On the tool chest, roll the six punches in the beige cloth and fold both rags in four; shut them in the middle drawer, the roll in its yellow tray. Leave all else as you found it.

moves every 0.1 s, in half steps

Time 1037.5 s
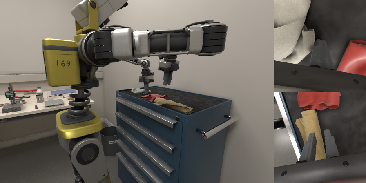C511 R542528434497598519580491560018e552482352 L517553491505600493561491421000e448479516

L492504514
L489502517
L490502516
L494504509
L497504503
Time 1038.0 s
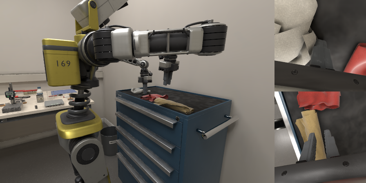C511 R541528434497598519580491560018e552482352 L515554495505600493561491421000e445479517

L499504501
L500504500
L506504494
L510504490
L514504488
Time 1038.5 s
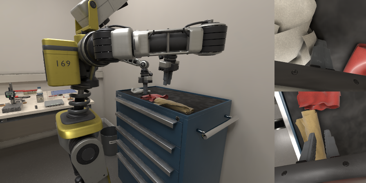C511 R541528434497598519580491560018e552482352 L516555494506600494561491421000e446480517

L515504487
L514504486
L515504487
L521504490
L525504494
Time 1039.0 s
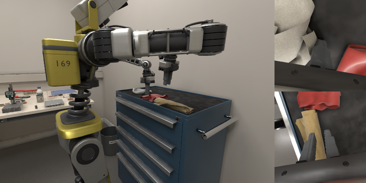C511 R541528434497598519580491560018e552482352 L520555491505600494561492421000e451480514

L528504497
L528504497
L528504497
L528504497
L528504497
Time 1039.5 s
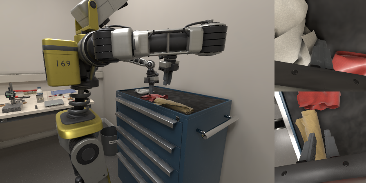C511 R541528434497598519580491560018e552482352 L528555491505600493561492421000e457481511

L528504497
L530504498
L528504497
L517504497
L507504498
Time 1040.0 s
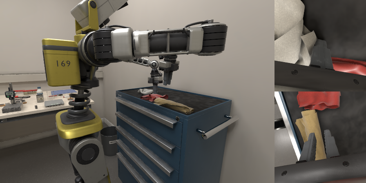C511 R541528434497598519580491560018e552482352 L534555490505600493561492421000e462483507

hold
hold
L503494500499500501540
L504484501
L506476500
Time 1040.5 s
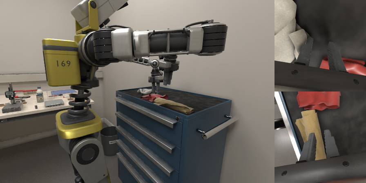C511 R542528434497598519580491560018e552482352 L535553490505600493561491422040e463482506

L506474503501500499500
L506470514506494497500e497478500
L505468527510488496500e493468502
L503466534511484494500e490472504
L502466535513484496500
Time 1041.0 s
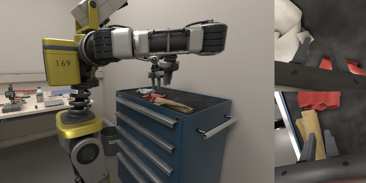C511 R541528434497598519580491560018e552482352 L536544496509600501568495427040e462477507

L503466534513484496500
L503468531513486496500
L503480520507490496500
hold
L499500501500500500500
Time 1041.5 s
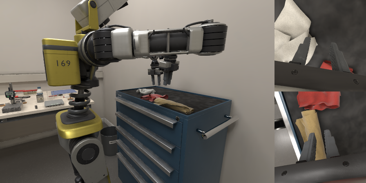C511 R542528434497598519580491560018e552482352 L537539501511599508574497433040e460473507

L500500500
hold
L499502499
L487512502499492501500
L476524505497484503500
L472528503494482503500
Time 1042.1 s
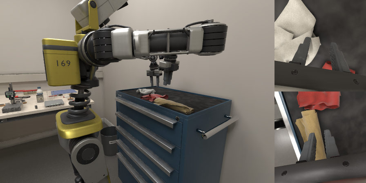C511 R541528434497598519580491560018e552482352 L533542502509599507579497438040e459473508

L473526502496484501500
L482524502497490500500
L493522502499496501500
L500520500
L501520499
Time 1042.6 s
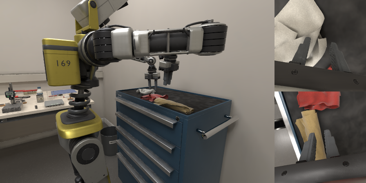C511 R542528434497598519580491560018e552482352 L531548502508600506582497444040e457476510

L500518500
L500518500
hold
L500504500
hold
hold
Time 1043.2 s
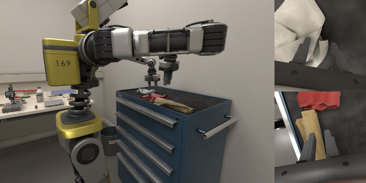C511 R541528434497598519580491560018e552482352 L530551502508599506582497444040e457478510

L500500500500500500496
hold
L500500500500500500496
hold
L500500500500500500496
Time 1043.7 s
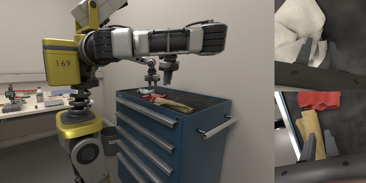C511 R541528434497598519580491560018e552482352 L530551502508599506582497444028e457478510

hold
L500500500500500500496
hold
L500500500500500500496
hold
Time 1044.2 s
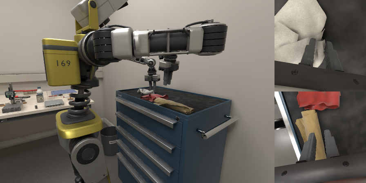C511 R541528434497598519580491560018e552482352 L530551502508600506582497444020e457478510

L501500501500500500496
hold
L500500500500500500496
hold
L500500500500500500497
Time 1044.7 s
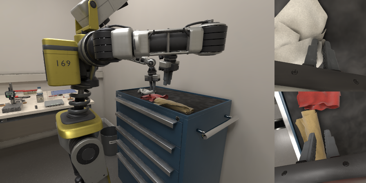C511 R541528434497598519580491560018e552482352 L530551502508600506582497444009e457478510

hold
L500500500500500500497
hold
L500500500500500500497
hold
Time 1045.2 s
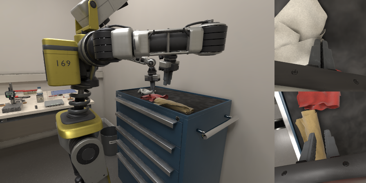C511 R541528434497598519580491560018e552482352 L530551502508600506582497444002e457478510

hold
L500500500500500500506
hold
hold
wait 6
L500484500
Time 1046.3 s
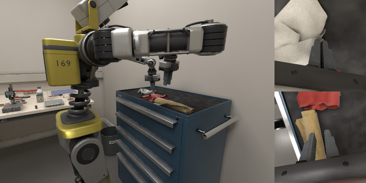C511 R541528434497598519580491560018e552482352 L530551502508600506582497444003e457478510

L500468500
L500460500
L500462500500500500500
L500462500
L499460499
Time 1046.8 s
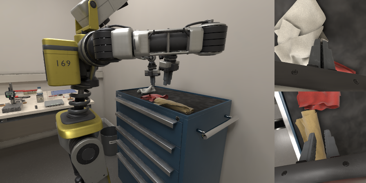C511 R542528434497598519580491560018e552482352 L530540502508599506583497444003e456473510

L494452497
L490444496499500501500e491466497
L489438495
L489438495499500501500
L489440495499500501500
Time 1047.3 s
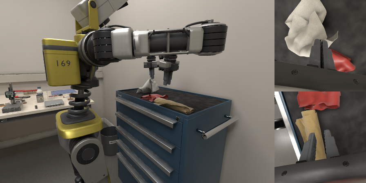C511 R541528434497598519580491560018e552482352 L528525501508600505583497444003e453465510

L489440495497500503500
L489438497
L490438496
L489438495500500503500
L489440495
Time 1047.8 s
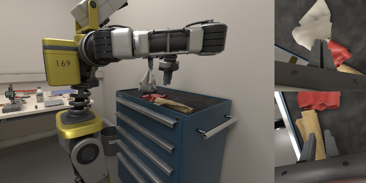C511 R541528434497598519580491560018e552482352 L525508500506600504583498444003e451459509

L487442493499500501500
L484444493497500503500
L484444496497500503500
L486446495497500503500
L484446493499500504500e494472486
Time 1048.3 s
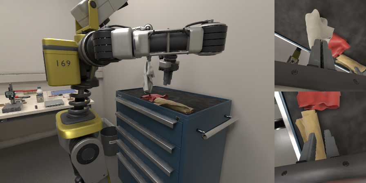C511 R542528434497598519580491560018e552482352 L521493498503600502583498444003e449453507

L484446493499500504500
L484444493497500503500
L486446495497500503500
L486446495497500503500
L486448495497500503500
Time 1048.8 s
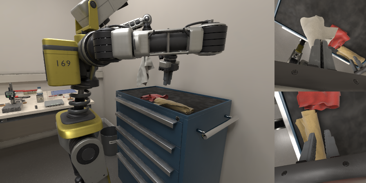C511 R542528434497598519580491560018e552482352 L517478496501600500583499444003e448447503

L490468496
hold
hold
hold
hold
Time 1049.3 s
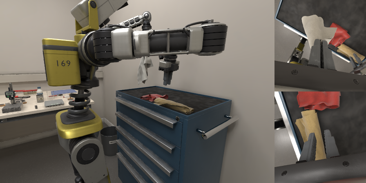C511 R542528434497598519580491560018e552482352 L516475496500600500583500444003e448445502

hold
hold
hold
hold
hold
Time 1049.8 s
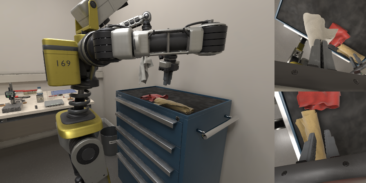C511 R541528434497598519580491560018e552482352 L516475496500600500583500444003e448445502

hold
hold
hold
hold
hold
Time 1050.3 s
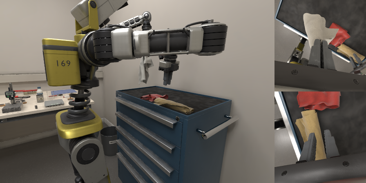C511 R541528434497598519580491560018e552482352 L516475496500600500583500444003e448445502

hold
hold
hold
hold
hold
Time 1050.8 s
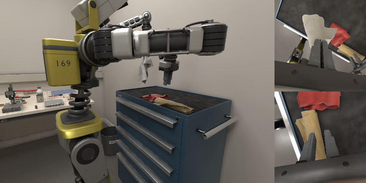C511 R541528434497598519580491560018e552482352 L516475496500600500583500444003e448445502

hold
hold
hold
hold
hold
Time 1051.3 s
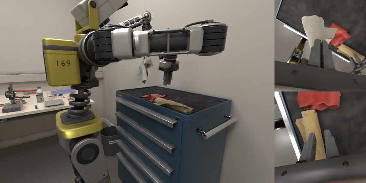C511 R541528434497598519580491560018e552482352 L516475496500600500583500444003e448445502

hold
hold
R490480516512502511512 L499500496500510500500
R479460533524504521500 L500500492500520500500
R475450537529506525500 L500500492500526500500e497492494
R475450537529506525500 L498500490501526501500e496484490
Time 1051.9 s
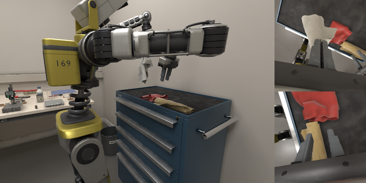C511 R538521439486593533582493556030e552483350 L516475495500600500575500434003e448445502

R475450537527504524500 L498500490500524500500e497490494
R475450537529504522500 L498500490500524500500e499498499
R475450537530504524500 L498500493500524500500e501502501
R477450536529504525500 L500500492500524500500
R478448534529506525500 L500500492500524500500
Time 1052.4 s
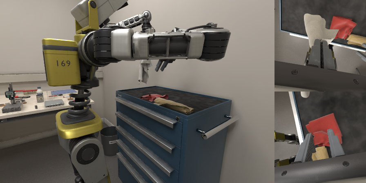C511 R531507449469576557586497551030e552486349 L515475492500600500558500419003e448444501

R477450536530506524500 L500500492500526500500
R477464539529504519500 L497500492500526500500
R480480541529504516500 L497500492500524500500
R480486544527506515500 L500500492500524500500
R480486541527506515500 L500500492500524500500
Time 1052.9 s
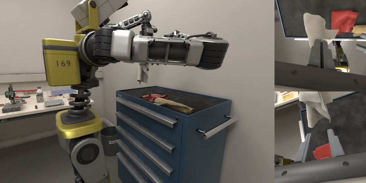C511 R526498460460552576589500547030e552492350 L515475490500600500537500407003e448445502

R480486541529506514500 L498500490500524500500
R482488538526506514500 L498500490500524500500
R489492523516504510500 L498500490500524500500
R496498507506502503500 L500500492499524501500
hold
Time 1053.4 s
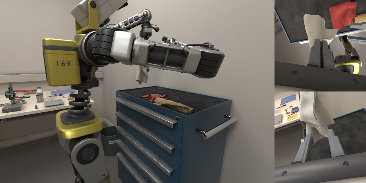C511 R522496467460534585590500543030e551498352 L515475488500600500515500401003e449445502

L500500497500504500500
hold
hold
hold
hold
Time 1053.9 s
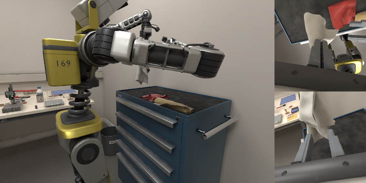C511 R522496467460534585590500543030e551498352 L515475487500600500514500401003e449446502

hold
hold
hold
hold
hold
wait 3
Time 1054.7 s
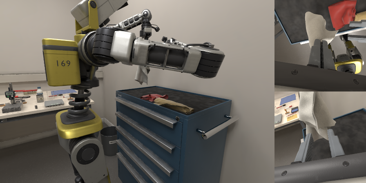C511 R522496467460534585590500543030e551498352 L515475487500600500514500401003e449446502

hold
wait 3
R494508509
R488516516
R486520520
R488520519
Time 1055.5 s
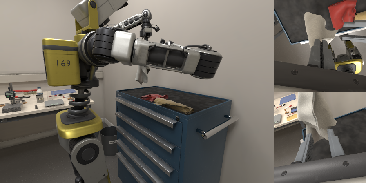C511 R519499471460534585590500543030e551499355 L515475487500600500514500401003e449446502

R488516521
R488514524
R486512529
R486510526
R492506514
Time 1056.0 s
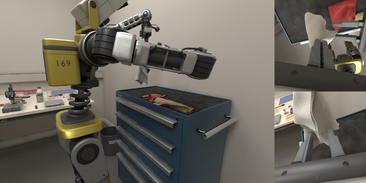C511 R516502477460534585590500543030e551500361 L515475487500600500514500401003e449446502

R499502504
L500500500
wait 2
R500500500500500500495
hold
R500500500500500500495
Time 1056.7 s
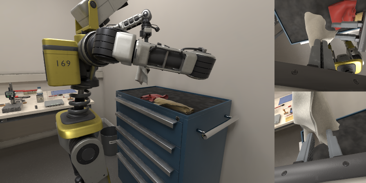C511 R516502477460534585590500543025e551500362 L515475487500600500514500401003e449446502

hold
R500500500500500500495
hold
R500500500500500500495
hold
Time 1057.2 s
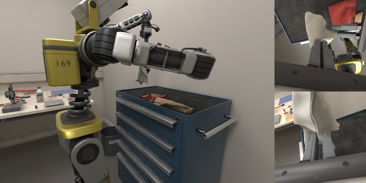C511 R516502477460534585590500543010e551500362 L515475487500600500514500401003e449446502

R500500500500500500497
hold
R500500500500500500497
hold
hold
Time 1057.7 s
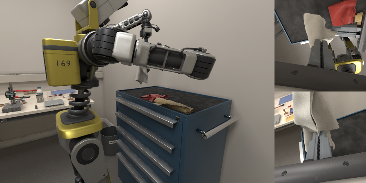C511 R516502477460534585590500543002e551500362 L515475487500600500514500401003e449446502

hold
hold
R500500500500500500504
hold
hold
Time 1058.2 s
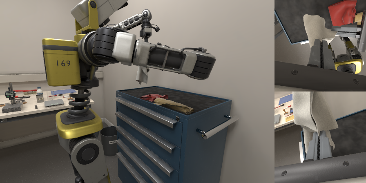C511 R516502477460534585590500543002e551500362 L515475487500600500514500401003e449446502

hold
hold
hold
L500500500500500500528
hold
hold
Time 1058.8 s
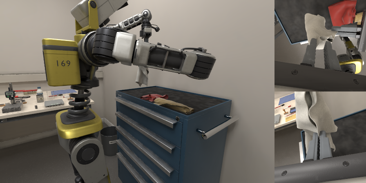C511 R516502477460534585590500543002e551500362 L515475487500600500514500401031e449446502

hold
hold
hold
L493498507497494497500e487494504
L479492522491482494500
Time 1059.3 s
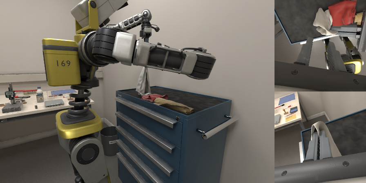C511 R516502477460534585590500543002e551500362 L514475488500600499515499401031e448445502

R501490499496500496500 L469488532487472493500
R506472497487498493500e506456511 L468488536486470495500
R508458494481496490500 L469488534487470493500
R511454491479496490500 L468490533487468493500
R511454491479498490500 L471496530486468495500
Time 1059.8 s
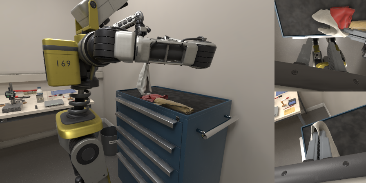C511 R518495476460547579589500545002e552490365 L506472497509599488541485410031e435447509

R510454493480498489500 L476508524484468499500
R510452496480496489500 L481516520483468503500
R507450498480496489500 L482520519485468505500
R504448501480496489500 L481520520486468503500
R504448501479496488500 L479518519486468503500e466512512
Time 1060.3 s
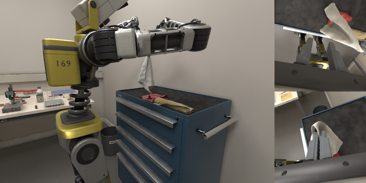C511 R520482475464564567588500548002e550475373 L500476503513597477566475430031e427452514

R504448501480496486500 L479518519483468503500
R504448501481496488500 L481518520483468503500
R504448501480496489500 L481520520485468505500
R506448503480494489500 L481518520486468503500
R506446503480494489500 L481518520486468503500
